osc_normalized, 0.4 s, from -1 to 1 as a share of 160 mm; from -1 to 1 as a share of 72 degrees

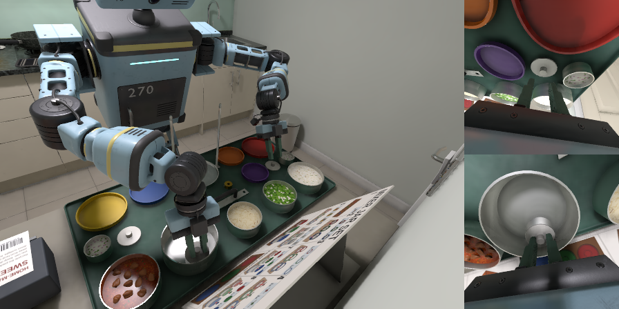R 683 -153 53, 25 -3 -97, 15 99 1, 19. L 520 282 61, 49 -8 -87, 17 99 0, 30. Base. Camera 953 -312 572, -60 53 -59, 61 79 9

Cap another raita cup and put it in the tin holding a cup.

[-0.016, -0.016, 0.222, 0.000, 0.000, 0.000, 0.66, 0.000, 0.000, 0.000, 0.000, 0.000, 0.000, 0.46, 0.000, 0.000, 0.000]
